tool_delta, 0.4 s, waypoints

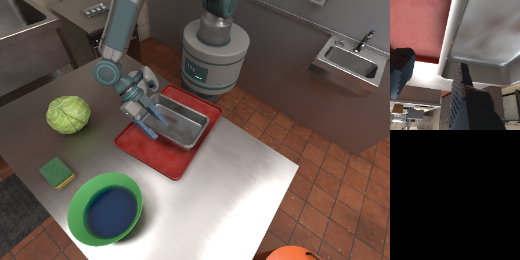R -62 590 423, 65 73 -24, 48 -15 86, 46. Camera 693, 8 82 57, 100 -10 0

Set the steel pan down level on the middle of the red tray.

R473502455500500500500
